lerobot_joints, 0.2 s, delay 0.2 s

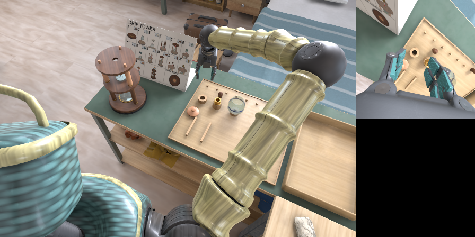R joints 123 39 39 93 116 60 42, 820 -304 205, 5 1 -100, -10 -99 -2, 57. Torso joints 687. Camera 1 -215 1065, 54 3 -84, 3 -100 -2
{"j1.pos": 123.2, "j2.pos": 39.2, "j3.pos": 38.8, "j4.pos": 92.8, "j5.pos": 115.6, "j6.pos": 60.2, "j7.pos": 41.8, "grip.pos": 51, "t1.pos": 687.2}

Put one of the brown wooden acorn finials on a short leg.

{"j1.pos": 119.7, "j2.pos": 40.9, "j3.pos": 34.9, "j4.pos": 86.9, "j5.pos": 117.9, "j6.pos": 59.5, "j7.pos": 47.3, "grip.pos": 48, "t1.pos": 687.1}
